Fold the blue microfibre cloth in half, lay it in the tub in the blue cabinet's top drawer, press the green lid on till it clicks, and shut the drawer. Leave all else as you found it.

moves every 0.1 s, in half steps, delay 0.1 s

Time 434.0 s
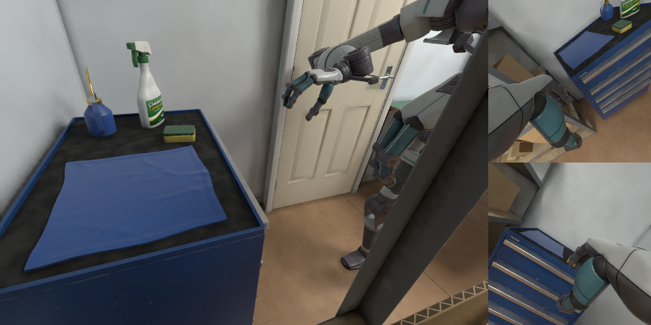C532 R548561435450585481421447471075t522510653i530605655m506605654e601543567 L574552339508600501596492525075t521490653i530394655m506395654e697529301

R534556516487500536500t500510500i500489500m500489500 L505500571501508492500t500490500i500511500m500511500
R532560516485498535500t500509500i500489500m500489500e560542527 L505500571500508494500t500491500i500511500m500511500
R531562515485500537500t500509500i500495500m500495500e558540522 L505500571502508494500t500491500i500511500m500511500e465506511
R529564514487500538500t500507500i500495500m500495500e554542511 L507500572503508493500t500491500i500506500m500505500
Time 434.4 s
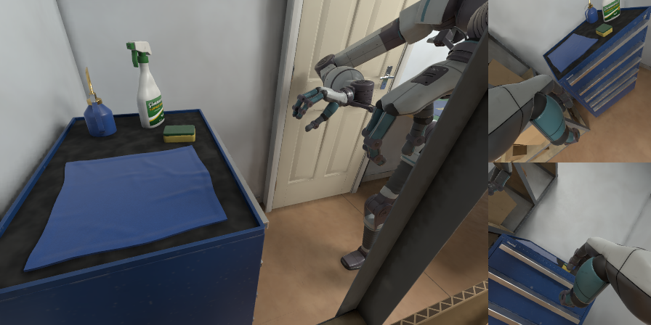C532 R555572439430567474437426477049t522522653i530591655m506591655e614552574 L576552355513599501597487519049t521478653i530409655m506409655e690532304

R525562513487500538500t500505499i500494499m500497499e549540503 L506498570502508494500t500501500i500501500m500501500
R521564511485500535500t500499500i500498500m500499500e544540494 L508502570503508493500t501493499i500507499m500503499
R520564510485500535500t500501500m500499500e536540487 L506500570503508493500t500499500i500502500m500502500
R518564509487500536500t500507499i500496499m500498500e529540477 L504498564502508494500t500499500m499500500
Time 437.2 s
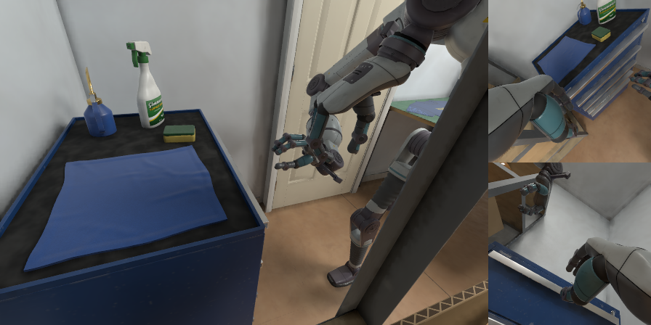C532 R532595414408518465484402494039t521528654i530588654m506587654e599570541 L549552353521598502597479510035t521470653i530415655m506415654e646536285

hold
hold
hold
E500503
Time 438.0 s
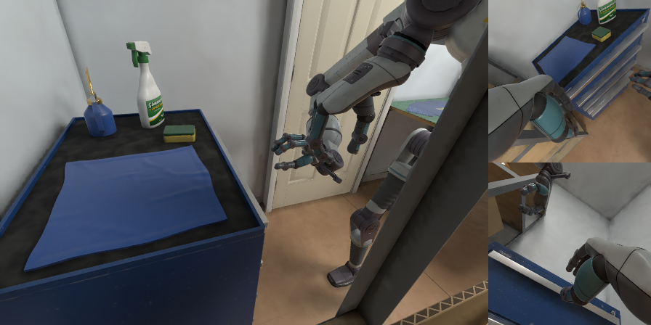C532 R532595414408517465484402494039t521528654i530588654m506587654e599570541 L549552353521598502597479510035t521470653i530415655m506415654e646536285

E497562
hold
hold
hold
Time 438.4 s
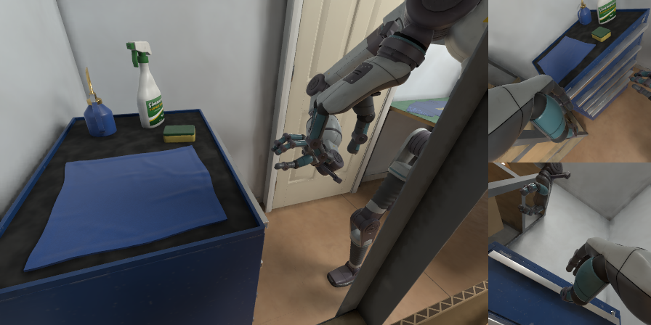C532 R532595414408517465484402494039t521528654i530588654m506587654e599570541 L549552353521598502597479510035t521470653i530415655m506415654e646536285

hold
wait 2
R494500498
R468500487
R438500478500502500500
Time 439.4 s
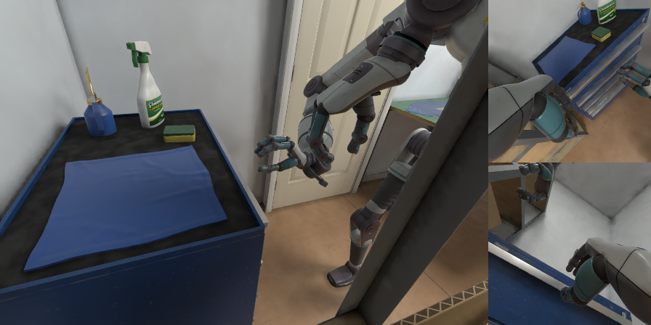C532 R515595409407517466484401494039t522528654i530588654m506587654e593571533 L549552353521598502597479510035t521470653i530415655m506415654e646536285

R419500470501502498500e470500456
R436498477e475498464
R455500482
R468500489
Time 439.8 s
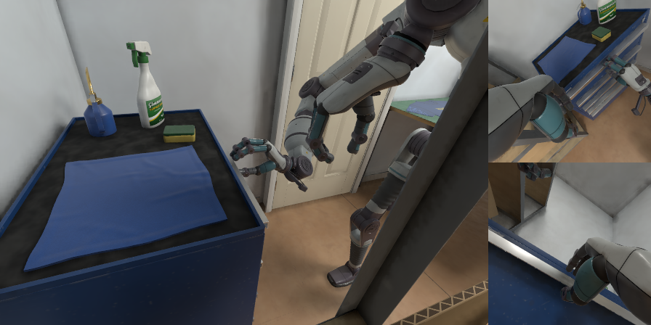C532 R497595402407517467484401495039t522528654i530588654m506587654e586571523 L549552353521598502597479510035t521470653i530415655m506415654e646536285

R483500493
hold
R498500499
hold
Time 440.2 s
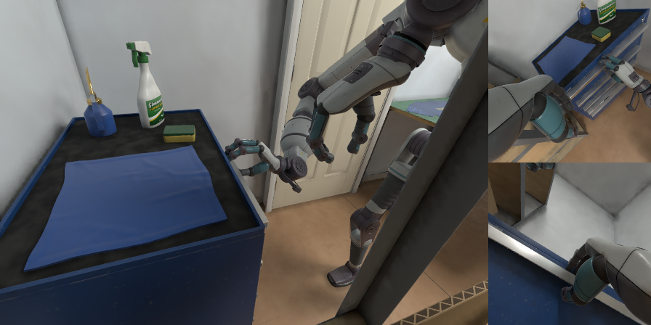C532 R493595401407517467484401494039t522528654i530587654m506587654e584571521 L549552353521598502597479510035t521470653i530415655m506415654e646536285

Rt500503499i500499500m500499500
Rt500507499i500496500m500495500
Rt500510500i500493500m500492500
R498502499t500511500i500490500m500490500
Rt500506500
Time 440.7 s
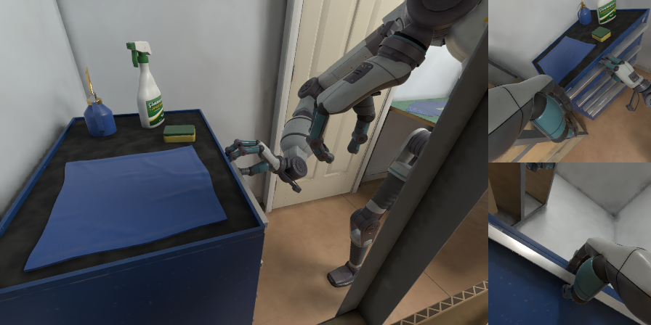C532 R493595401407517467484402494026t522536653i529582654m506581654e584571520 L549552353521598502597479510035t521470653i530415655m506415654e646536285

Rt500505498i500496499m500498499
Rt501516495i500491497m500495498
Rt503527490i500484494m500492496
R502500501t503526490i500483494m500490496
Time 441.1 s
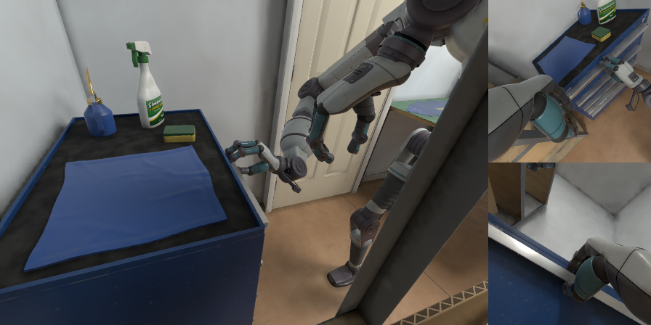C532 R493595401407517467484401494017t522541652i530578654m506579654e584571520 L549552353521598502597479510035t521470653i530415655m506415654e646536285

R507500503t503526490i500481493m500489496
R517500507
R530500510m501489496
R544500515
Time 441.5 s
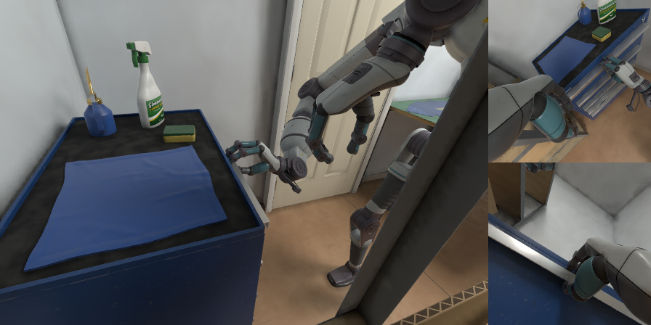C532 R494595401407516468485401495016t522541652i530578654m505578654e584571520 L549552352521598502597479510035t521470653i530415655m506415654e646536285

R568498523
R591498532e532500549
R604498537e534498554
R606498537e537498553
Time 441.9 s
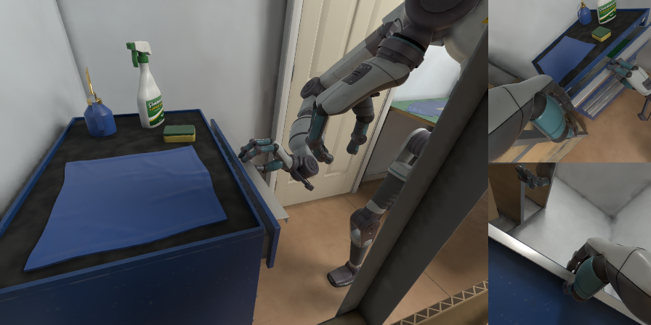C532 R507595406407516468484401495016t522541652i531577654m506578654e589571527 L549552353521598503597479510035t521470653i530415655m506415654e646536285

R606498537e540498552
R604498537e541496548
R604498537e540496546
R606498537e541496544
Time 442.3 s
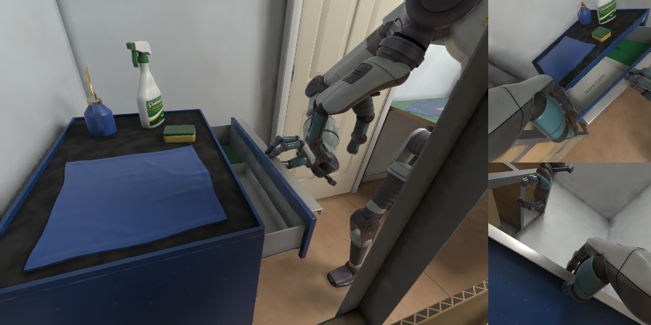C532 R529595413407517468484401495016t522541652i531577654m506577654e597571537 L549552353521598502597479510035t521470653i530415655m506415654e646536285

R606498537e541496542
R606498537e540496540
R604498537e539496537
R604498537e541496533
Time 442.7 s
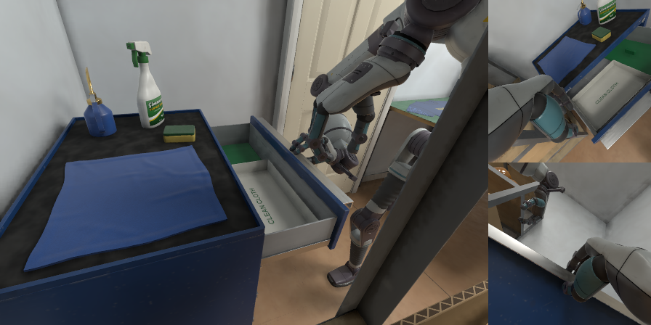C532 R551595421407517467484401495016t522541652i531576654m506577654e605570546 L549552353521598502597479510035t521470653i530415655m506415654e646536285

R604498537e541496531
R602496536e542496530
R593498532e537496525
R574496525e529496518
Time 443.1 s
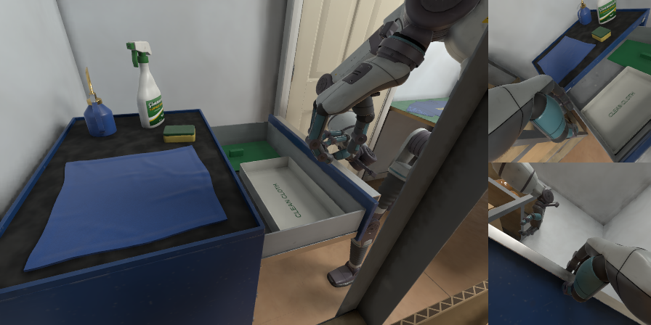C532 R572595428407517467484401494016t522540652i531576654m506577654e614569552 L549552353521598502597479510035t521470653i530415655m506415654e646536285

R542498514
R516498504t502528490i499485495m500492497
hold
hold
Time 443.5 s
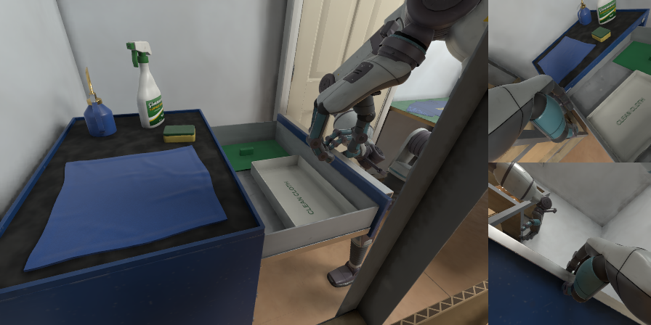C532 R580595431407516467485401495015t522540652i530575653m506576653e618569555 L549552353521598502597479510035t521470653i530415655m506415654e646536285

R500500500500500500500
hold
hold
hold
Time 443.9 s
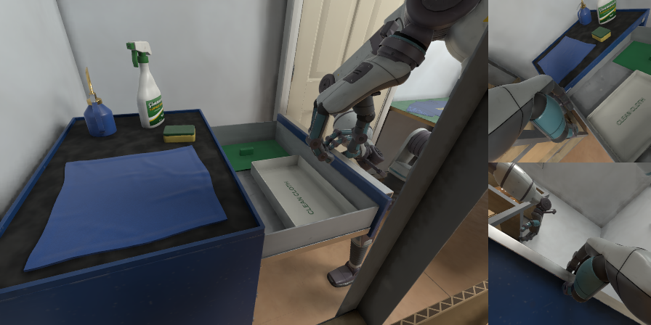C532 R580595431407515467486401495015t522540652i530575653m506576653e618569555 L549552353521598502597479510035t521470653i530415655m506415654e646536285

R499498497t502524492i499487496m500493498
Rt501510497i500494498m500497499
R499500497t501500500i500501500m500501500
Rt500499500
R499504497i500501500m500501500
Ri500501500m500501500
R498504499t500499500i500502500m500502500
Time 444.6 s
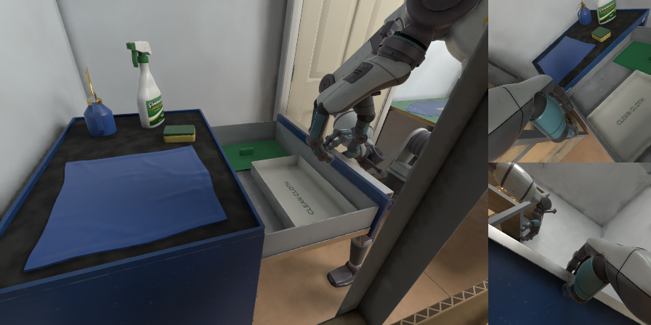C532 R580595430407515467485401495020t522538653i530577654m506578654e618569554 L549552353521598502597479510035t521470653i530415655m506415654e646536285

R504504501t500494500i500506500m500507500 L498500499
R530498512501502498500t500493500i500509500m500509500 L486502497499498502500
R555482519501502496500i500508501 L474504496499496504500
R547444517504500491500t500497501i500503501m500502501 L465508495498496506500
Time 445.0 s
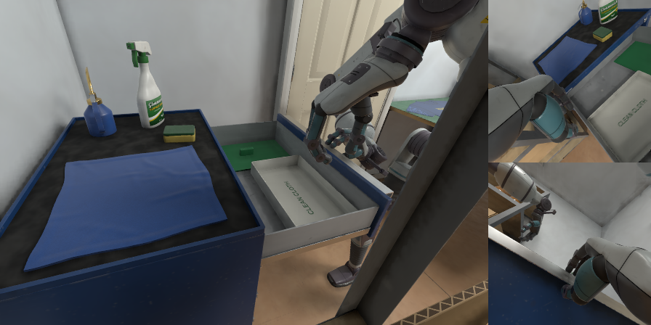C532 R584595432407517468484401494033t522532653i530585654m506586654e620570555 L547552352520598502597480511035t521470653i530415655m506415654e645536285

R517412507505500487500e493466534 L458508492495494507500
R469410492507500483500 L452510490495494507500
R429428478505500483500 L448512490495494507500
R405450469505498483500 L448512490497492507500
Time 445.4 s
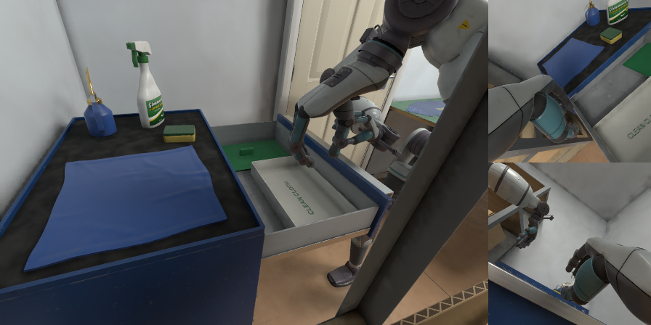C532 R581578431409530470472405490036t521530653i530586655m506586655e617563561 L536554350515599500598485516035t521470653i530415655m506415654e640537288

R396464465507498483500e444482489 L450512491497492507500
R394468464507500483500e439482485 L452510490495494507500
R394468464507500481500e443482482 L452510490494494509500
R393468466506500481500e443482480 L450508491496494509500
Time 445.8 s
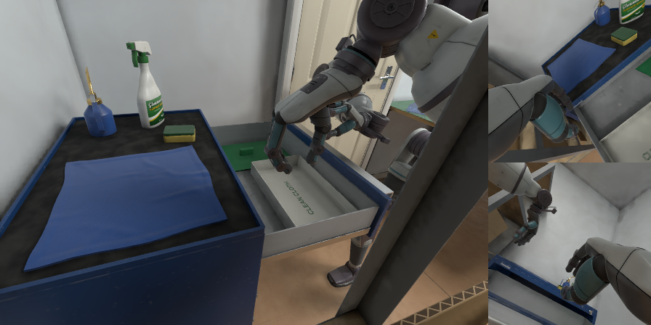C532 R559571424414543471460410486036t521530654i530586655m506586655e606559558 L525556348510599498597490521035t521470653i530415655m506415654e635537292

R393474466506500479500e442482479 L452514492497492507500
R394478469508500473500e438478478 L450512491497492507500
R395478471511500466500e434470476 L450508491496494509500
R399484473515498463500e431466473 L452512490494494509500
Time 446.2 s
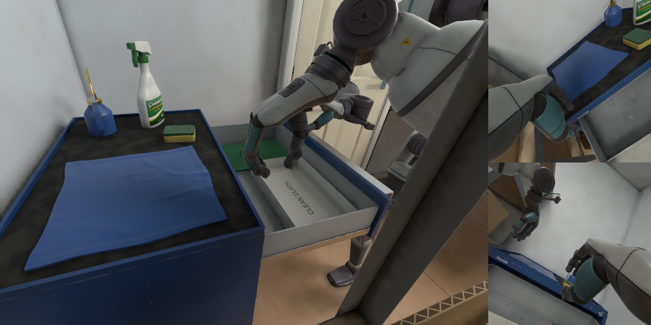C532 R537567418425560475443420481036t521530654i530586655m506586655e593555553 L515559347506600497596495526035t521470653i530415655m506415654e630538295

R401482474515498463500e429464468 L452512492494492509500
R399484473513500462500e429464461 L450512491497492507500
R397484472513500462500e427462456 L450510491497494507500
R393486471512500464500e429460451 L450510491496494509500
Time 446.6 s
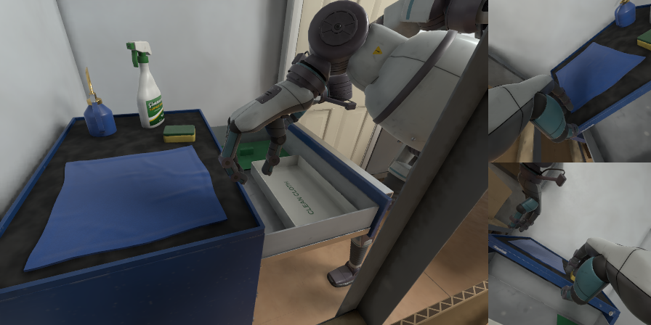C532 R520565413441578480426438474036t521530654i530586655m506586655e582549548 L505561345502600495595500531035t521470653i530415655m506415654e626538298

R391492470511500466500e433462448 L452516492494494509500
R387490466511498468500e435464442 L452514492494492509500
R385494465510496470500e437466436 L454518491496492509500
R383498464509496471500e440468429 L459528490
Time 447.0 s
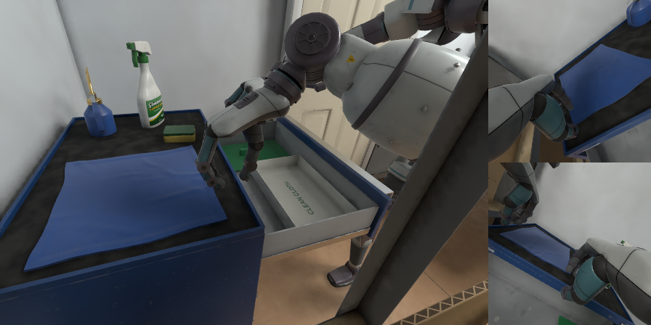C532 R498564407462592487414460469036t521530654i530586655m506586655e567542537 L494564343497600491593506535035t521470653i530415655m506415654e621538303

R381498464511498472500e443466421 L465530490499498504500
R381498464511498472500e444464413 L473532492
R385504465511498472500e448466408 L483534495
R404528471506498479500e463482419 L490534494
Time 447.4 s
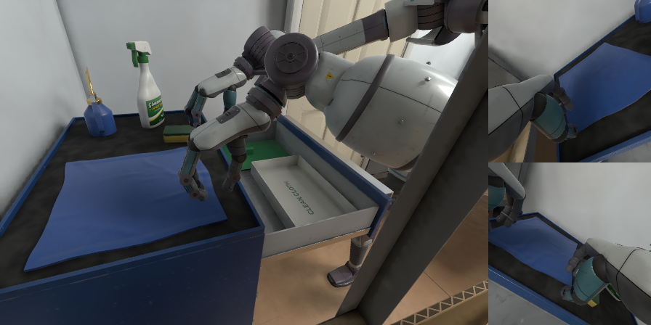C532 R472565399486599495408485464036t521530654i530586655m506586655e552533516 L487572342496599491593507537035t521470653i530415655m506415654e618540307

R425548477503498486500 L491524494
R455558489502500494500 L493520497
R478552496 L494520500
R492532499
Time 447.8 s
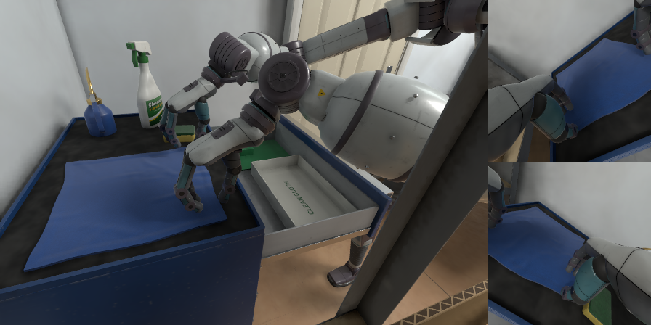C532 R461575396493600497408493462036t521530654i530586655m506586655e550534506 L485577341495599491593508537035t521470653i530415655m506415654e618542309

L500502500
R500502500
hold
hold
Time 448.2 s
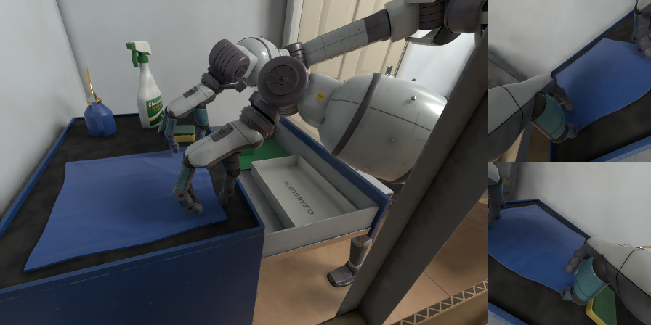C532 R461576396492600497408492463036t521530654i530586655m506586655e550535506 L485577340495599491593508537035t521470653i530415655m506415654e618542309

hold
Le497484490
Le494462476
L498496499e494448467
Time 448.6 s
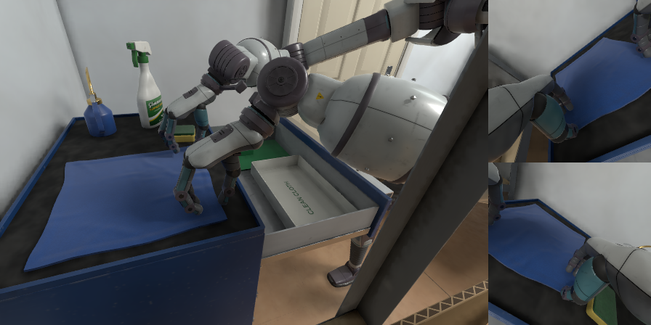C532 R461576396492600497408492463036t521530654i530586655m506586655e550535506 L485577341495599490593508537035t521470653i530415655m506415654e618541308

R500500500 Le493442469
L500500500e492442471
Le493440474
Le492442477
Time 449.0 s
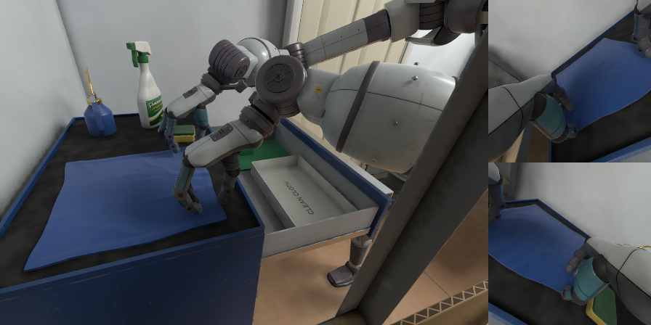C532 R461576396492600497408491463036t521530654i530586655m506586655e550535506 L485577340495599490593509537035t521470653i530415655m506415654e616529302

L500498500e490440481
Le491448486
hold
hold
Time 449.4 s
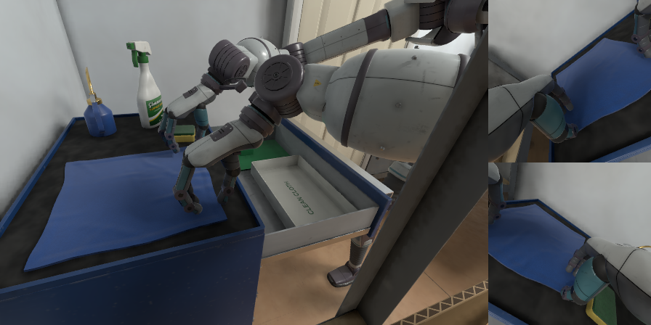C532 R461576396492600497408492463036t521530654i530586655m506586655e550534506 L485577340495599490593509537035t521470653i530415655m506415654e614517298

hold
hold
hold
Re497492503
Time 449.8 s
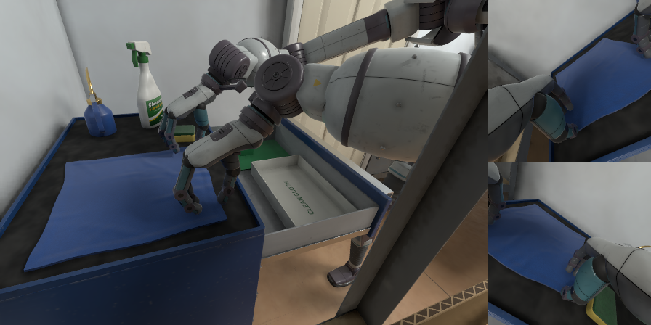C532 R461576396492600497408492463036t521530654i530586655m506586655e550535506 L485577340495599490593508537035t521470653i530415655m506415654e614516298

Re490474509
Re484458513
Re481450514
Re482448512
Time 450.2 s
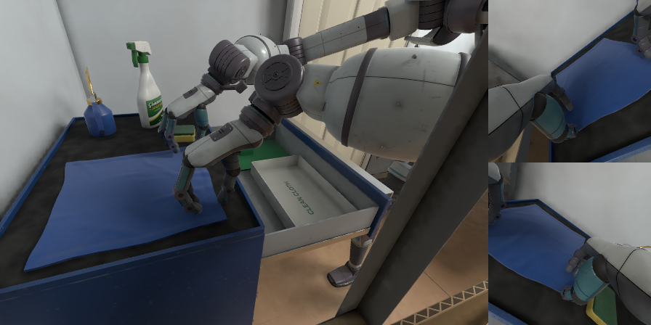C532 R461576396492600497408491463036t521530654i530586655m506586655e548530507 L485577340495599490593508537035t521470653i530415655m506415654e614516298

Re483448510
Re484448509
Re490464504
hold
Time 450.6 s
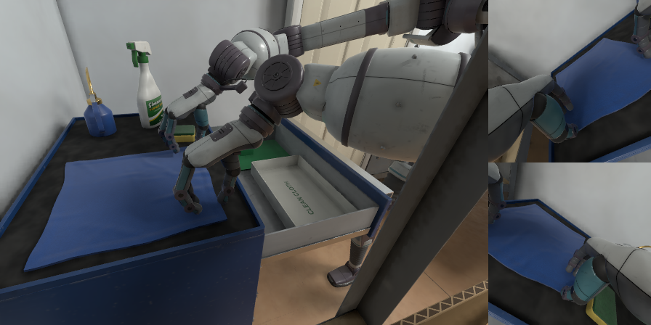C532 R461576396492600497408491463036t521530654i530586655m506586655e545519510 L485577341495599490593508537035t521470653i530415655m506415654e614516298

hold
hold
hold
R501506498 L500506500499498502500
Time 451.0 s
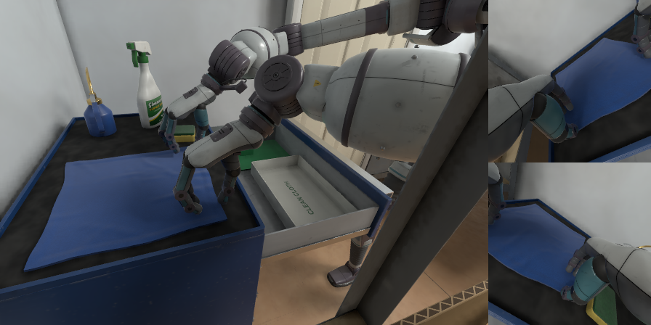C532 R461576396492600497408492463036t521530654i530586655m506586655e544517510 L485577341495599490593508536035t521470653i530415655m506415654e614517298

R503512497500498500500 L499514502
R503514497 L499518502
R501510498 L500510500
R498506499 L500506500
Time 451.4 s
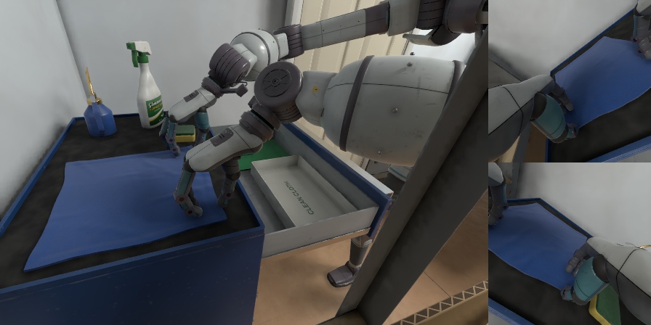C532 R461578396492600497408492462036t521530654i530586655m506586655e544518510 L485579341494599490592509537035t521470653i530415655m506415654e614518298

R500510500t500499500 L500508500
L500510500
L499512497
Rt500498500
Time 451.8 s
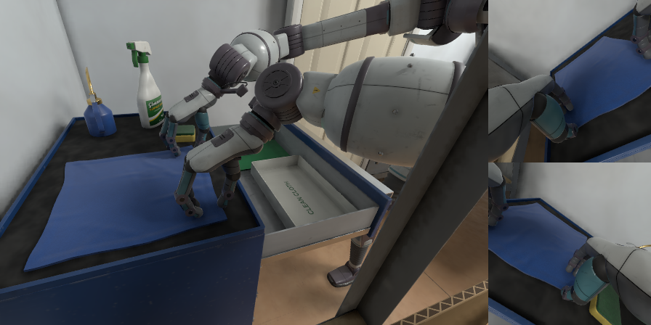C532 R462578396492600497408492462035t521531653i530586655m506586655e544518509 L485580341494599490592509537033t521469653i530415655m506415654e614518299

hold
Lt501502501
R496508499t500497500
Rt500499501i500498500m500498500 Lt500501501i500501500m500501500
Rt500503501i500495500m500495500 L499508497t500497500i500505500m500505500
R498506499i500494500m500495500 Lt500496500
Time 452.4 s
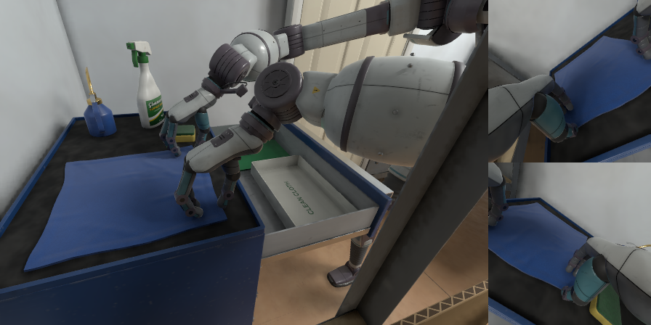C532 R462579396493600497408492462034t521531653i530585655m506585655e544518509 L485580341495599491592508537032t521468653i530415655m506415654e614518299

Rt500504500i500494500m500495500 L497506497t500496500i500505500m500505500
Rt500505500i500494500m500495500 Li500505500m500505500
R494506500t500506500i500494500m500495500 Lt500496500i500505500m500505500
Ri500494500m500494500 Lt500495500i500506500m500505500
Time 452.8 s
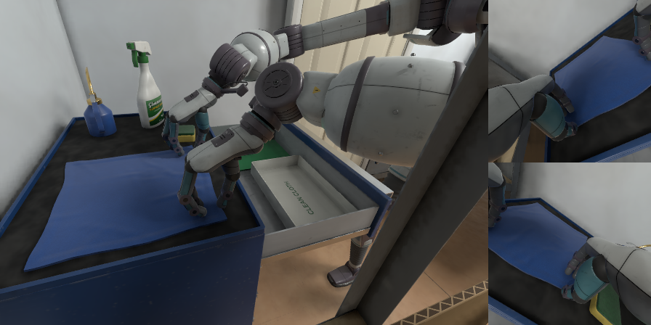C532 R462578396493600497408492462024t521534654i530578655m506579655e544518509 L485580341495599490592509537023t521465653i530422655m506422655e614518298

Rt500507500i500494500m500494500 Li500506500m500505500
R498506499t500507500i500494500m500494500 Lt500495500i500506500m500505500
R498508499t500507500i500493500m500494500 Lt500495500i500506500m500505500
Rt500507499i500493499m500494499 L498508499t500495500i500506500m500505500
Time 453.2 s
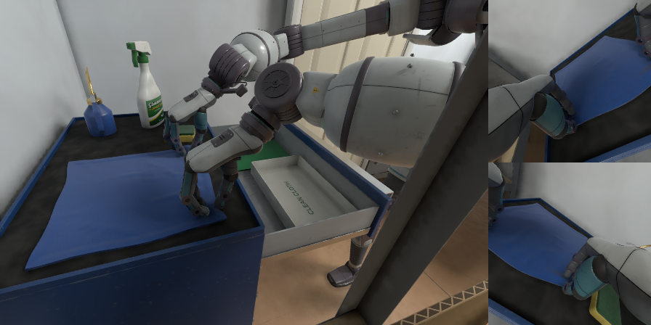C532 R461578396492600497408492462010t521541654i530571655m506572655e544518509 L485580341494599490592509537012t521461653i530429655m506428655e614518298

Rt500507499i500493499m500494499 Lt500494500i500507500m500505500
Rt500507499i500494499m500494499 Lt501494500i500507500m500505500
R498510499i500494499m500495500 L499510497t501494500i500507499m500506500
Rt500502499m500495500 Lt500494500m500506500
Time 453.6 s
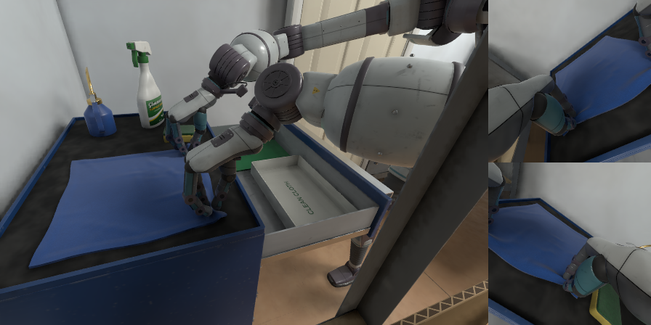C532 R461579395492600497408491462000t521545654i530565655m506565654e544518509 L485580341494599490592509537001t521456654i530435656m506434655e614518298

Rt501508498m500499499 Lt500492500
Rt502520493i499487495m501495497 Lt501487496i499510497m500504498
Rt503532488i498480491m501492495 Lt503474490i499517493m501509495
Rt504535486i498477490m501490495 Lt505464484i498524489m501513493
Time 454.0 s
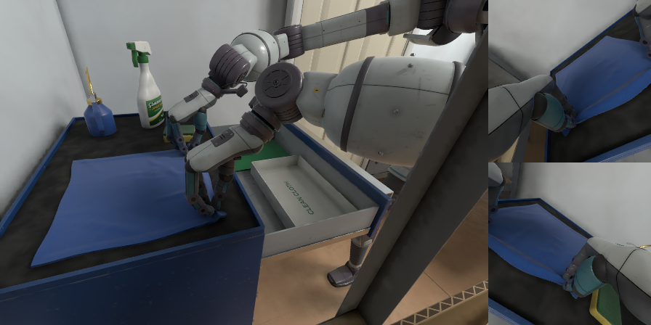C532 R462579396492600497408491462000t521546654i531564655m506563654e544518509 L485580341494599490592509537000t521454655i530438655m506438655e614518298

hold
hold
Rt504534485i498477489m501490495 Lm502509495
Lt504469486i497520490
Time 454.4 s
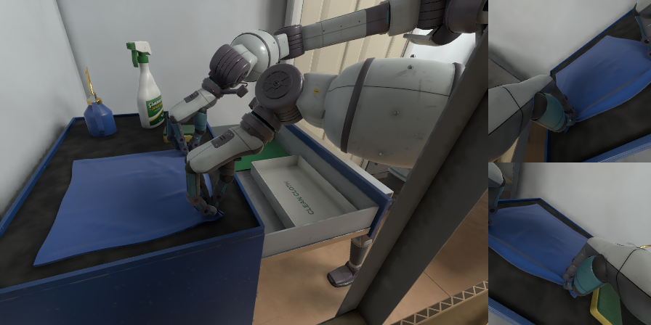C532 R462579395492600497408492462000t521547654i530564655m506562654e544519509 L485580341494599490592509537000t521448653i531441654m504442654e614519298

hold
hold
hold
L498500499t505473488i498519491m502506496
L499498497500498500500t503490495i499505497m502496499
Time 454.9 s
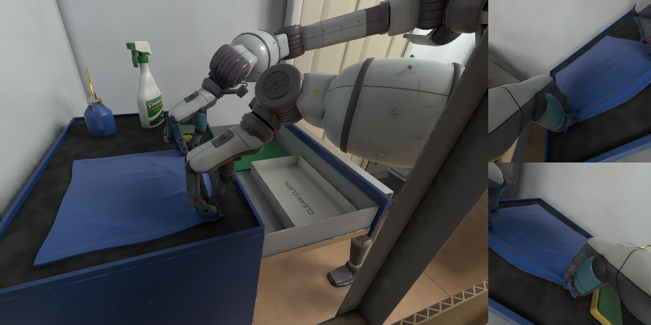C532 R462579395492600497408491462000t521548654i529564655m507562654e544519509 L485580341494599490592509537000t520448653i530439654m504441654e614519298

L499498497t502512500i500485501m501483501
L499496497500500500500t502521501i500479501m500478501
L496488499t503524502i501476500m500477501
L496482499i500485499
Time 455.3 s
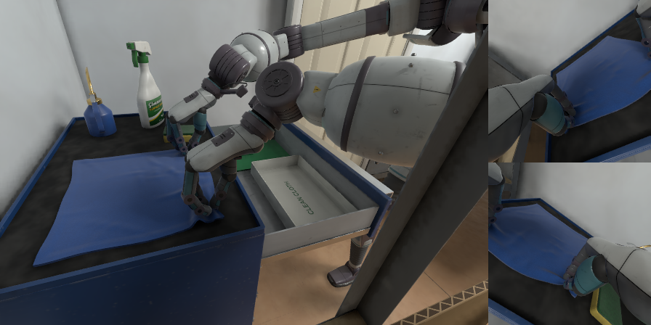C532 R461579395492600497408492462000t521548654i529564655m507562654e544519509 L485579341494599490592509538009t521456652i530427655m505427654e614518298

L497488501t500507500i499493499m501493500
Ri499476489 L497498501501500498500i499498500
hold
hold
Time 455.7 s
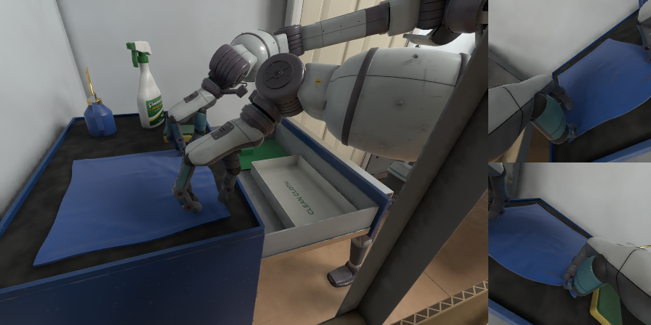C532 R461579395492600497408491462000t521548654i530564655m507562654e544518509 L485576341494599490592509538038t522471653i530412654m506413654e614517298

R499510502
hold
L498504499
hold
L498504499
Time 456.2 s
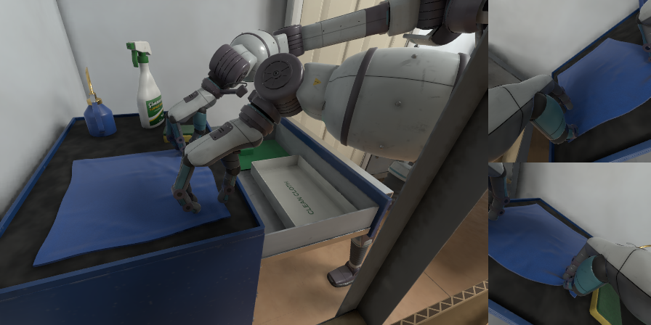C532 R461579395492600497408491462000t522548654i531564655m507562654e544519509 L485577340495599490592509538039t522472653i530412654m506413654e614517298

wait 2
L503506503504500501500
L506512511511502504500
L506520511513502505500
L503522503
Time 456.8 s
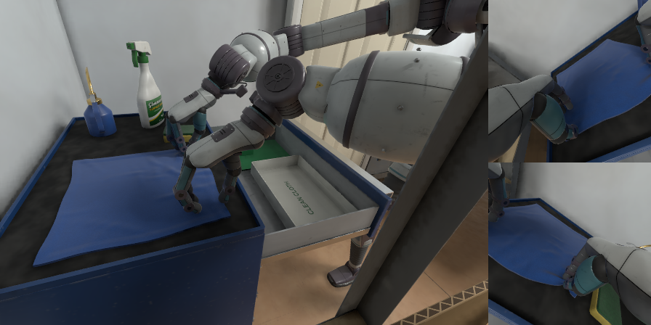C532 R461579395492600497408491462000t522548654i531564655m507563654e544518509 L485577342493600494592509537039t522472653i530412654m506413654e615519297

L500518500
L498514499
hold
hold
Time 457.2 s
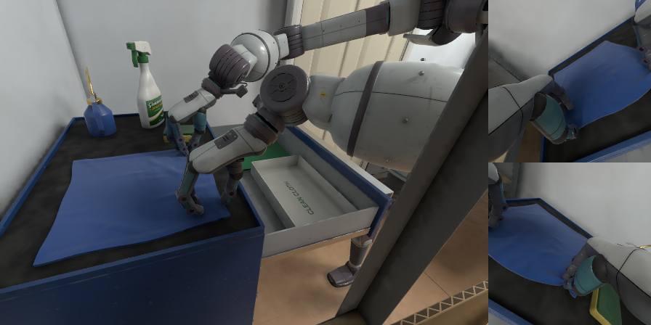C532 R461579396492600497408491462000t522548654i531564655m507563654e544519509 L486580343492600497592509537038t521471653i530412654m506413654e617521297

Lt500500501
L499510497
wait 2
Lt500499500i500501500m500501500
Lt500495500i500504500m500504500
L499508497
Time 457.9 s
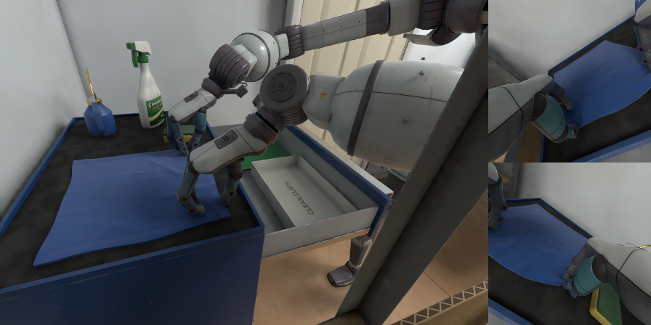C532 R461579396492600497408491462000t522548654i531564655m507563654e544519509 L486580343492600498592508537037t521470653i530413654m506413654e617521297

Li500504500m500505500
Lt500495500i500504500m500505500
Lt500495500i500504500
L496508499t500495500i500504500m500505500
